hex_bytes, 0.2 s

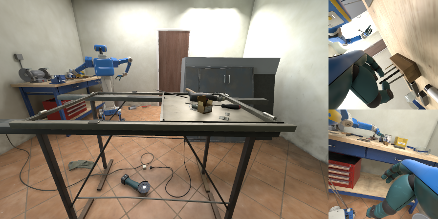R -1032 294 2775, -38 81 -44, -92 -27 29, 76, tips 15 1 124, 21 92 125, 4 92 125. L -1787 187 2787, 12 26 96, -99 -6 14, 7, tips 18 -31 106, 18 -63 108, 7 -43 73. Base. Camera 1167, 0 34 94, 100 -1 0

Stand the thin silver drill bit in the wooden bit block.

80080080080080080036C80080080080080080080080080072F810682800800800ECC800800800800800800800800800800800800
